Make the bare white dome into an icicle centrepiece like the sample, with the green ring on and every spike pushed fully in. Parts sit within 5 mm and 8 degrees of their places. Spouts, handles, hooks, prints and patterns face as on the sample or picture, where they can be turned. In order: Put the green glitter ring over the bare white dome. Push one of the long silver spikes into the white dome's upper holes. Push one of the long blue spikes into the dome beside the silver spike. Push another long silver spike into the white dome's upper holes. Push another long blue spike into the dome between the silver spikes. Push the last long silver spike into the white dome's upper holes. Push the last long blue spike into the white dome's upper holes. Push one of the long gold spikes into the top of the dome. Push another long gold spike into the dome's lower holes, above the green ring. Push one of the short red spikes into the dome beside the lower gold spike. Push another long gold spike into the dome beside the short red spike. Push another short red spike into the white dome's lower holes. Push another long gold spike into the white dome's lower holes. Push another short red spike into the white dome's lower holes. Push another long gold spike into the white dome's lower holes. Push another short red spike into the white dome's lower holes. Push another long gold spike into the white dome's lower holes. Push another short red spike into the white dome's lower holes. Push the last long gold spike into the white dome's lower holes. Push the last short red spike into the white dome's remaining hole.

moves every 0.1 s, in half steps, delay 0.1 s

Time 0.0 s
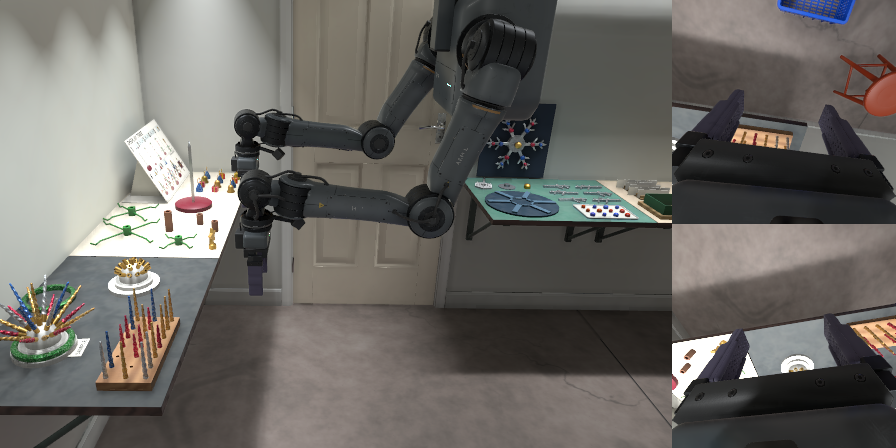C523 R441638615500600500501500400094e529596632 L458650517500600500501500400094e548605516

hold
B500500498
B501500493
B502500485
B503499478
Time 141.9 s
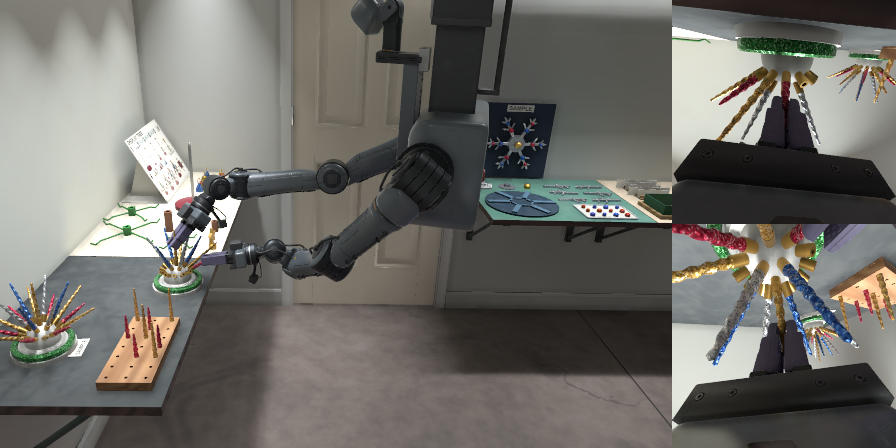C523 R382675614445570454564501423009e500628645 L403688618401511492507489401008e500656560

R503506495498500498500
L500500498
hold
hold
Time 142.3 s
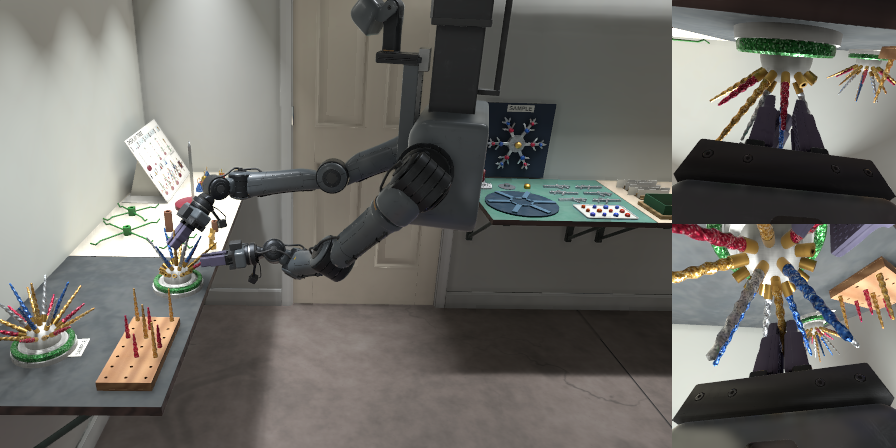C523 R382675614445570454564501423009e500628645 L403688618401512491507489401023e500655560

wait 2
L518494498
L531484501502500498500
L533476501504504491500
L524468497506508482500
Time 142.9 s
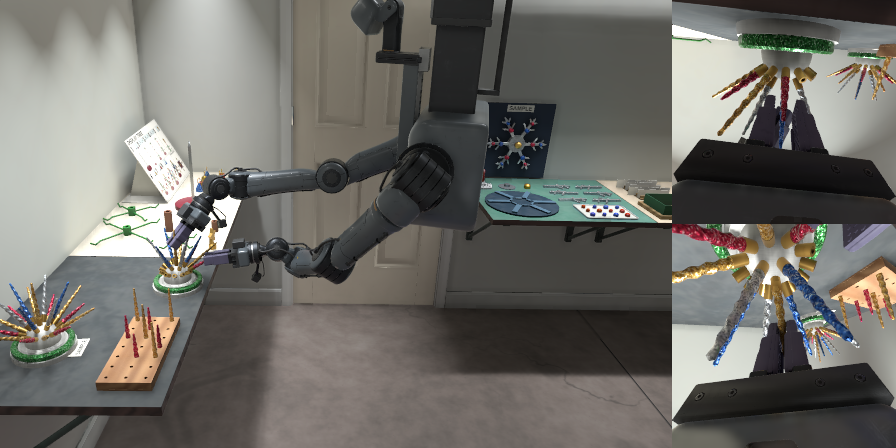C523 R382675614444570454564501423009e500628645 L407685619401514492506489401023e500658556

L511464477509512475500
L503460456512516471500e470508392
L496464429511516469500e476506372
L494470409512514471500e494508364
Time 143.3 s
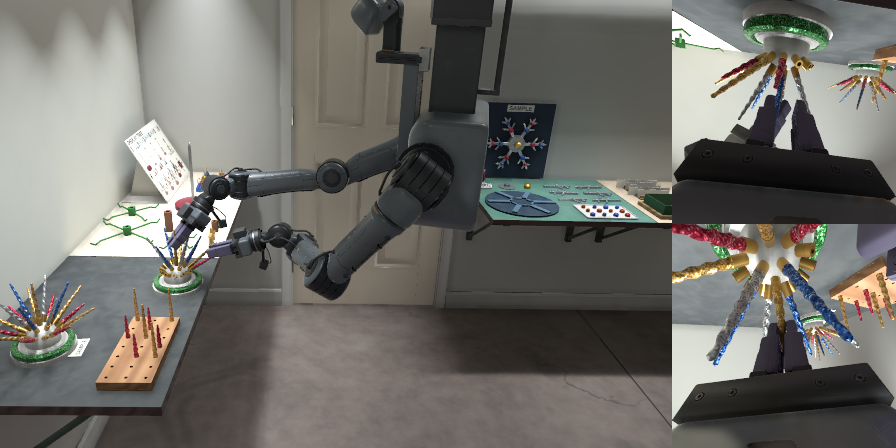C523 R382675614445570454564500423009e500627645 L409677612406533504495496400023e494660534

L493480397510512473500
L493488395507512476500
L491496395503510477500
L489500396501508479500
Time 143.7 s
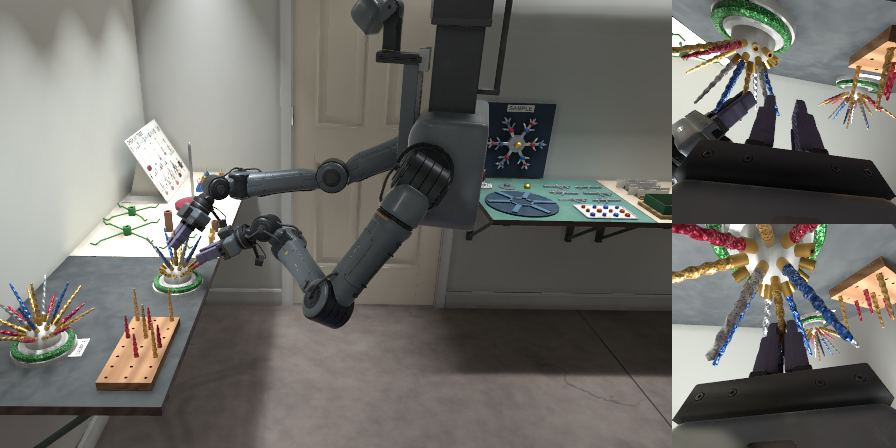C523 R382675614445570454564500423009e500627645 L407673590415551514486504401023e503664510

L485506395501508479500
L482512391500506480500
L479518388495506479500
L473520389493506477500
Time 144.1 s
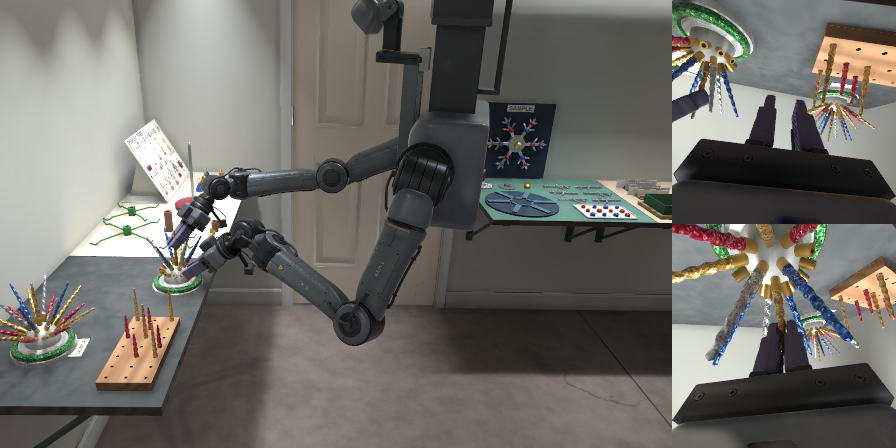C523 R382675614444570454564501423009e500627645 L403675567425564518482506402023e518672517

L464530395490504475500
L456534403488504474500
L447542420487504470500
L440548442485506469500
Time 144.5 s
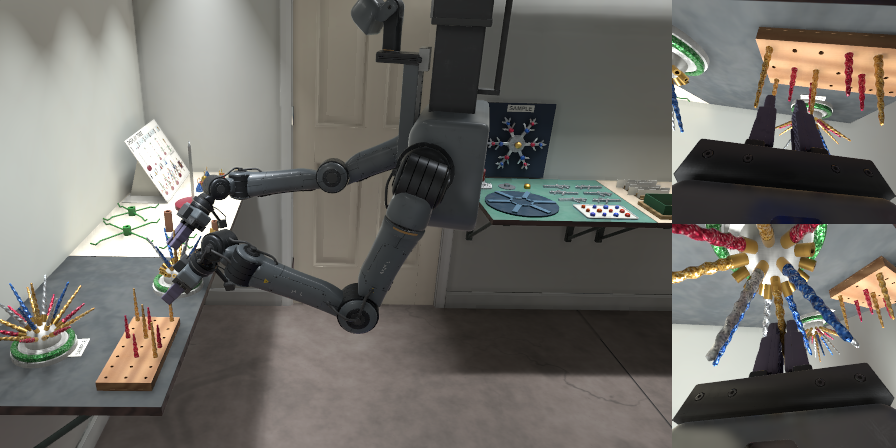C523 R382675614444569454564500423009e500628645 L394682546439578515479503402023e508669529

L448550469487506470500
L461546488492504475500
L473538500497502484500
L484528502498500492500
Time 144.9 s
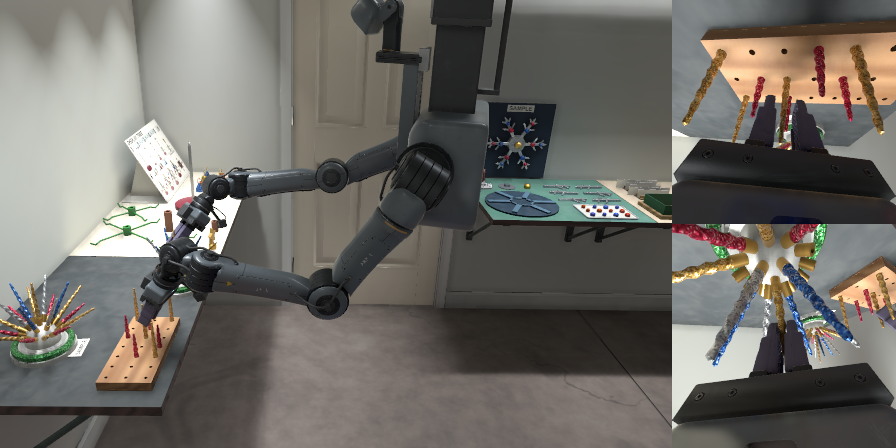C523 R382675614445570454564500423009e500627645 L383692541457590511475500403023e493660527

L494518499
hold
hold
hold
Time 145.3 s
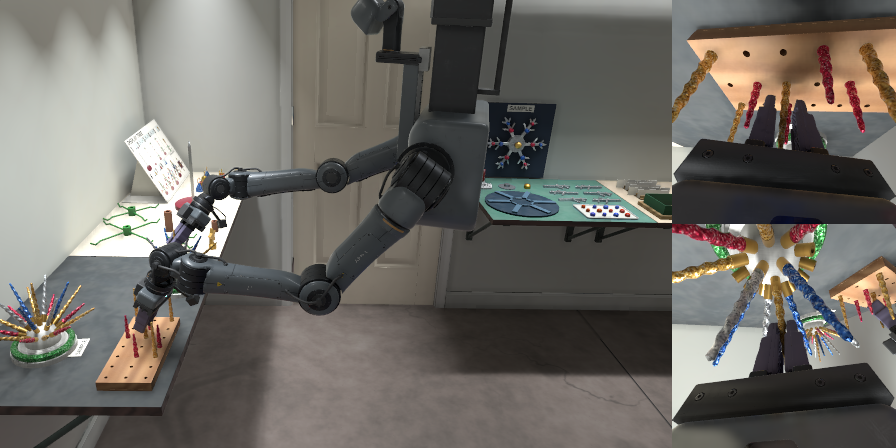C523 R382675614445570454564500423009e500627645 L382695541459591511475500403023e492659526

hold
L502500500500500500477
hold
hold
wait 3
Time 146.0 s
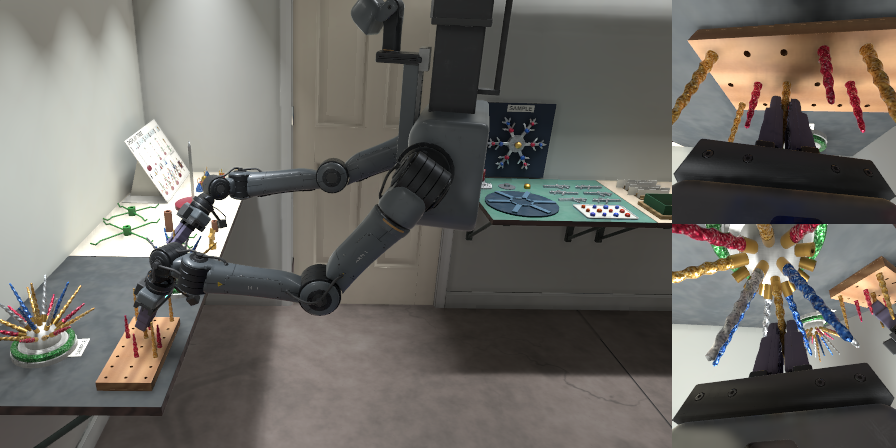C523 R382675614445570454564500423009e500627645 L382695541459591511475500403010e492659526

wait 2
L502484498
L500468500500500502500
L493450514502500510500
L485440534506500519500
